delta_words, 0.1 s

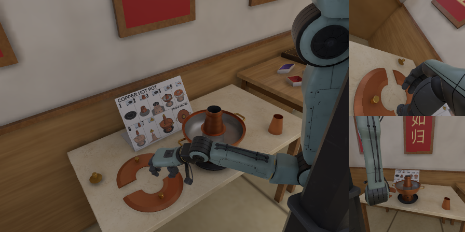R -86 763 686, -8 95 29, -94 -17 28, 36, tips 19 28 149, 31 83 150, 8 84 150, -13 48 80. Base. Camera 911, -3 57 82, 100 6 0

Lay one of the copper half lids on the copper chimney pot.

R left 10 down 26 near 11 tipaway 3 ccw 8 close 1t500500500i499500500m500500500r500500500 B500500500
